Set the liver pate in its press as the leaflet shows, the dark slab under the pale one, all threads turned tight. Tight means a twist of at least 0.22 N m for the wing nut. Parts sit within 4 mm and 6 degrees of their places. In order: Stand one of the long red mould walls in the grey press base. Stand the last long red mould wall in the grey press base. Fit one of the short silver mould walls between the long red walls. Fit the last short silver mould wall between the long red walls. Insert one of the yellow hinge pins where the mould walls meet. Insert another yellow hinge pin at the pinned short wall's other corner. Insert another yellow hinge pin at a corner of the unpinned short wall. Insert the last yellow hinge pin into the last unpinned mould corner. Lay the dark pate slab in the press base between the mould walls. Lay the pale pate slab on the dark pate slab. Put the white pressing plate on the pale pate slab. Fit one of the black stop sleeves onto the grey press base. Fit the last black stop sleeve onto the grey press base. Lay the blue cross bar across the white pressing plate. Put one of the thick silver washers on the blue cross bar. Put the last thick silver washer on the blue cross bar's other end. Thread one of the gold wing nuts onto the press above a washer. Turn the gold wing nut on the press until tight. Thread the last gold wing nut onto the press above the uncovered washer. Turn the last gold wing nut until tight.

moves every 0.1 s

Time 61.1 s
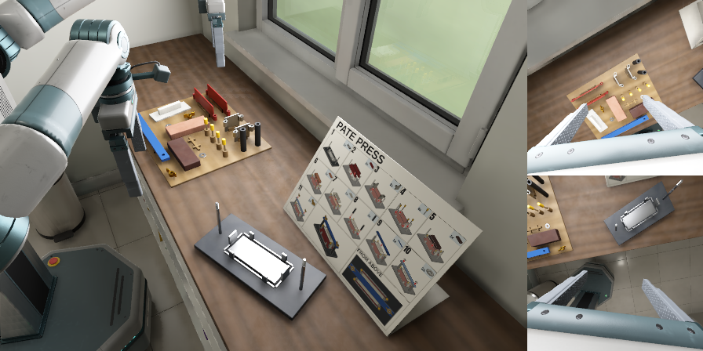C543 R442631393500600500518500402128e427577310 L471629524500600500518500402128e397575564

R499499500 L499499500
B500501503
B500502513
B499505526
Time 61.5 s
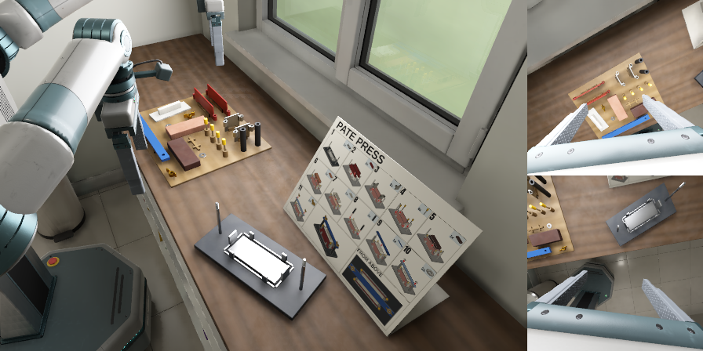C543 R443631396500600501521501402128e428577312 L469629527500600500520500402128e395575565

B498507538
B498509549
B498511560
B497513568
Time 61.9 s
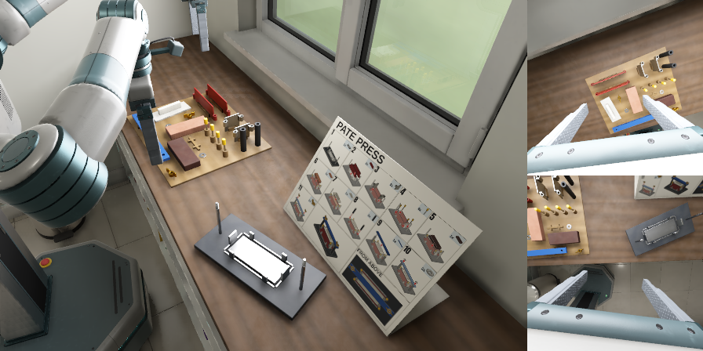C543 R445631420500600501535501406128e442577332 L450629553500600500535500406128e374575578

B496514574
B496514578
B496514580
B496514579
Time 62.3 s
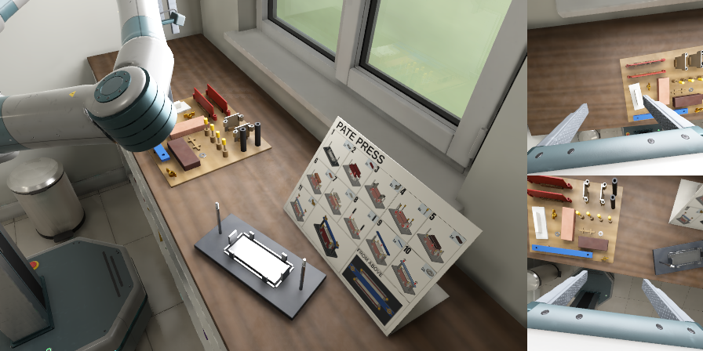C543 R441630454500600500555500417128e457577367 L416629586500600500555500417128e337575592

B497514577
B497513572
B497511565
B497510555
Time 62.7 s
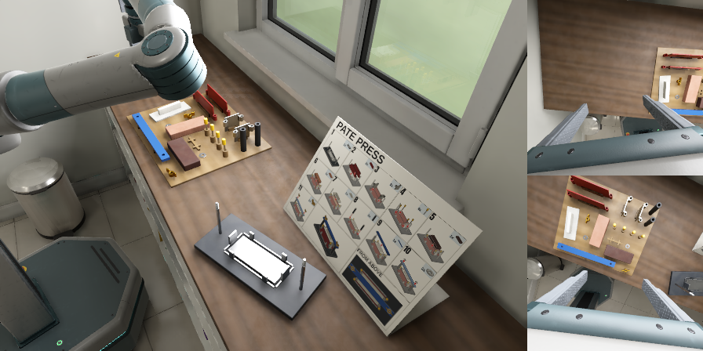C543 R431630484500600500571500429128e465577403 L380629608500600500571500429128e300575598

B498508544
B499506532
B500503520
hold
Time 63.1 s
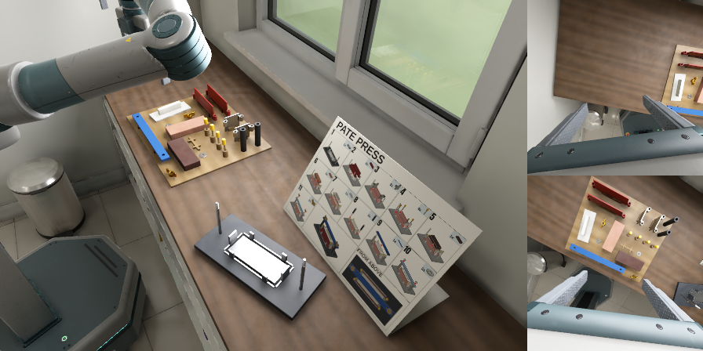C543 R425630495500600500576500436128e466577421 L364629614500600500576500436128e282575598

hold
hold
hold
hold
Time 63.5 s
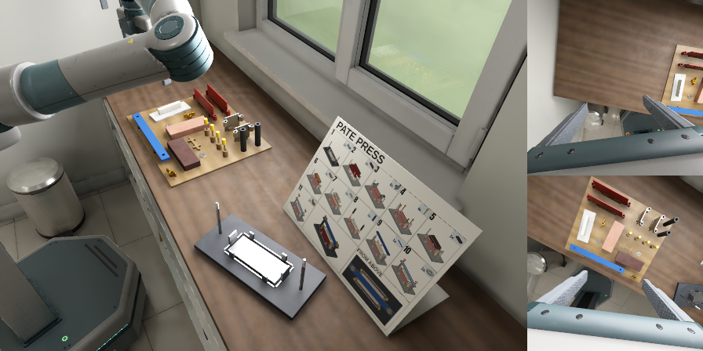C543 R426630494500600500576501435128e466577421 L365629614500600500576500435128e282575598

hold
hold
hold
R499491499
R500484501500502500500
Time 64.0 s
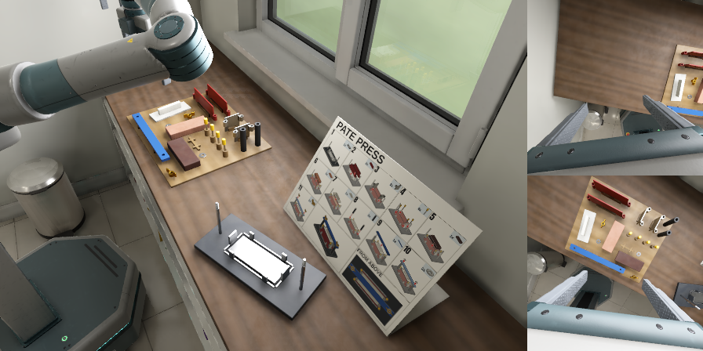C543 R426630494500600500576500435128e466577421 L365629614500600500576500435128e282575598

R503479510500510500500
R508482521500520500460
R514498533500531500460
R518517543500540500460e498500532
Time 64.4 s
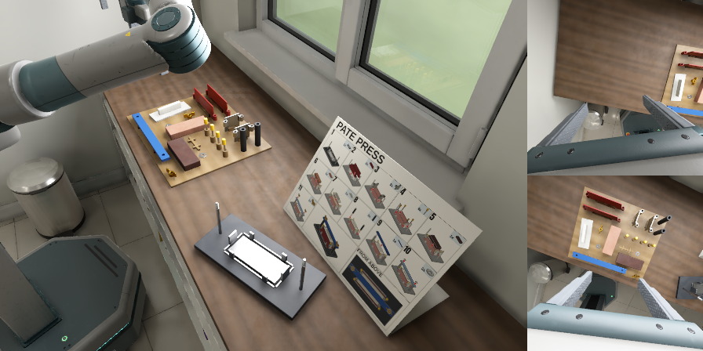C543 R427625498499600500568501427107e465574425 L365629614500600500576500435128e282575598

R521532548500545499460e499506536
R522539550500548499460e498509539
R522541551500549499460e498512540
R522543551501549499460e497514541
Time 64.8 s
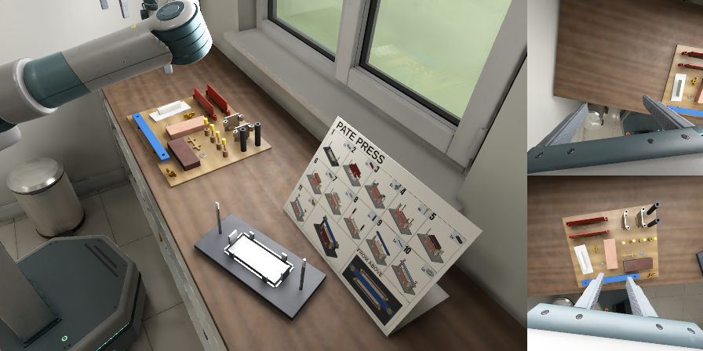C543 R434636515499600499521499402048e464576436 L365629614500600500576500435128e282575598

R522543552501549499478e496516542
R523543552501549499500e494517544
R523543552501549499500
R523543552501549499500
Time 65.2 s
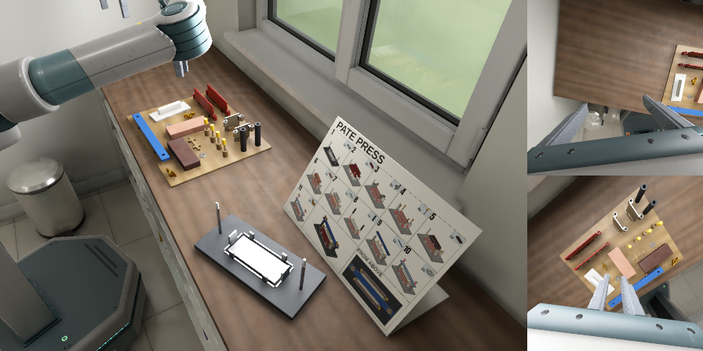C543 R441649531499600499470499405026e462580449 L365629614500600500576500435128e282575598

R522542551501549499500
R522542549501547499500
R519544542501541499500
R515545534501533499500
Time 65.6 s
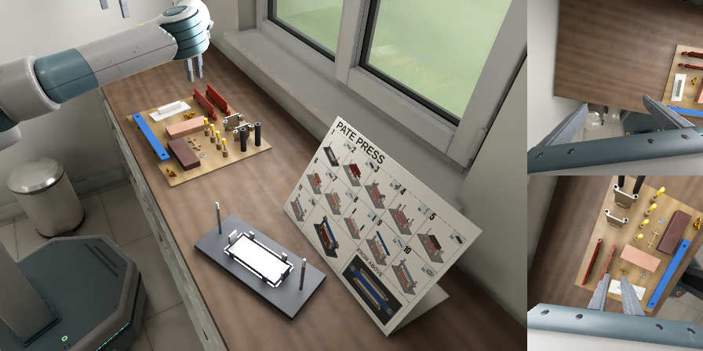C543 R447662547499600499428499431026e458587463 L365629614500600500576500435128e282575598

R510544522501522499500
R505539512
R502530505
R501520501
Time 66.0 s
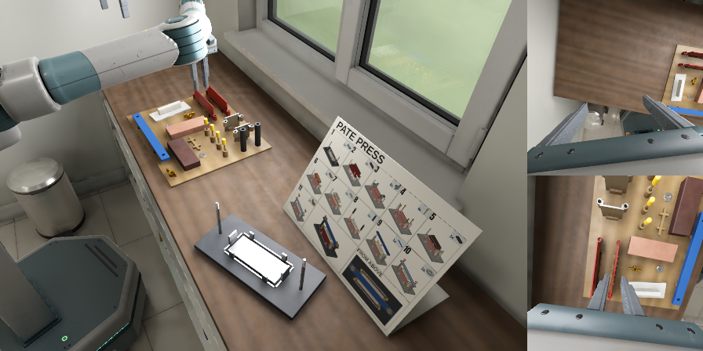C543 R449675553500600499416499446026e457594468 L365629614500600500576500435128e282575598

R500511500
hold
hold
hold
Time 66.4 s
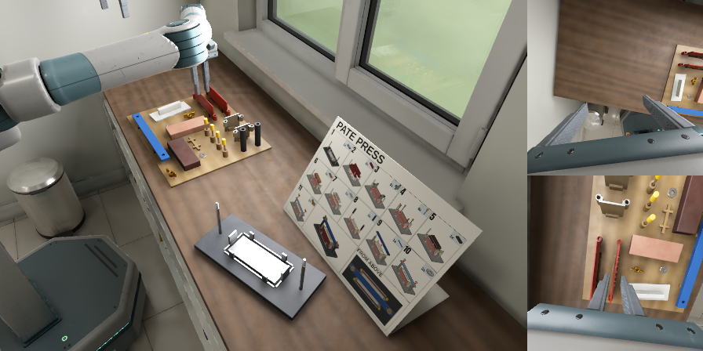C543 R449678553500600500416500446026e457596469 L365629614500600500576500435128e282575598

hold
hold
hold
R499498498
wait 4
R500506498500501500500
